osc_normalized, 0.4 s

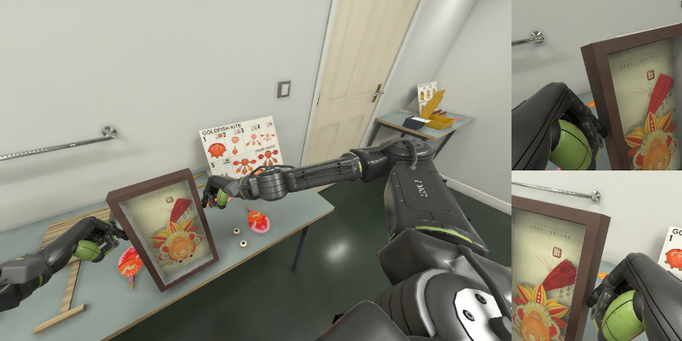R 466 -71 222, 15 59 -79, 94 17 30, 0, tips 21 44 80, 17 47 124, 6 43 75, -10 40 66, -22 39 59. L 456 133 222, 19 -58 -79, -94 12 -31, 0, tips 21 -45 80, 18 -45 123, 6 -43 74, -10 -40 66, -22 -38 60. Base. Camera 98 -41 604, 70 -37 -60, -47 -88 0

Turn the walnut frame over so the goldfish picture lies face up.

[0.109, 0.010, -0.059, 0.000, 0.000, 0.000, 1.00, 0.000, 0.000, 0.000, -0.002, -0.008, -0.002, 0.000, 0.000, 0.000, 0.000, 0.000, 0.000, 0.000, 0.000, 0.000, 0.105, 0.005, -0.056, 0.000, 0.000, 0.000, 1.00, 0.000, 0.000, 0.000, 0.001, 0.013, -0.004, 0.000, 0.000, 0.000, 0.000, 0.000, 0.000, 0.000, 0.000, 0.000, 0.000, 0.000, 0.000]
